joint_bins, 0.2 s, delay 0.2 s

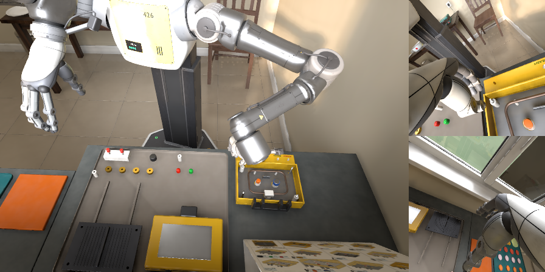R joints 106 40 -66 98 -104 94 -100, 561 38 442, 0 0 -100, 100 0 0, 104, tips 9 -10 133, 25 112 135, 7 113 135, -11 113 131. L joints 9 80 -22 124 108 -98 -111, 335 436 95, 0 1 -100, 88 48 1, 21, tips 15 -32 134, 25 -69 135, 7 -69 135, -11 -43 71. Torso joints 722. Base. Camera 856 467 836, -61 -20 -77, -30 95 0

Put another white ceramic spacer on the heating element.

128 128 128 128 128 128 128 255 128 128 128 128 128 128 128 128 128 128 128 128 141 114 122 140 129 131 158 61 128 128 128 128 128 128 128 128 128 128 128 128 128 128 128 128
